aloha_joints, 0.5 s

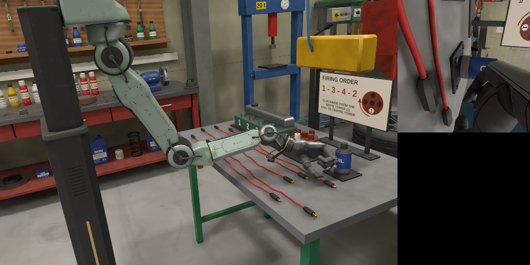R joints 20 20 80 -39 -44 -21, 693 -364 38, 2 -82 -57, 99 -5 9, 15, tips 22 32 128, 23 81 131, 8 53 90, -14 49 80. Torso joints 602. Base. Camera -150 -1023 575, 42 85 -32, 88 -47 -8
[0.355, 0.352, 1.403, -0.674, -0.760, -0.366, 0.13, 0.022, 0.032, 0.128, 0.023, 0.081, 0.131, 0.008, 0.053, 0.090, -0.014, 0.049, 0.080, 0.602, 0.000, 0.000, 0.000]

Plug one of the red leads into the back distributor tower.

[0.374, 0.355, 1.369, -0.683, -0.728, -0.350, 0.13, 0.022, 0.032, 0.129, 0.023, 0.081, 0.130, 0.008, 0.053, 0.090, -0.013, 0.048, 0.080, 0.602, 0.000, 0.000, 0.000]
